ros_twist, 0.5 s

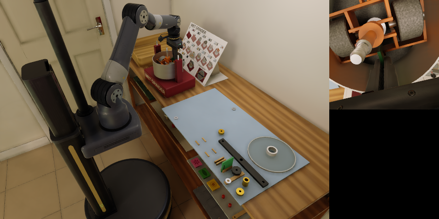R 563 283 171, 0 0 -100, -7 100 0, 4. Base. Camera -44 -858 841, 31 70 -65, 89 -46 -7

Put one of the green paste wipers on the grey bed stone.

twist: {linear: {x: 0.000, y: 0.000, z: -0.002}, angular: {x: 0.00, y: 0.00, z: 0.00}}
gripper: {position: 0.019}
cmd_vel: {linear: {x: 0.000, y: 0.000}, angular: {z: 0.000}}
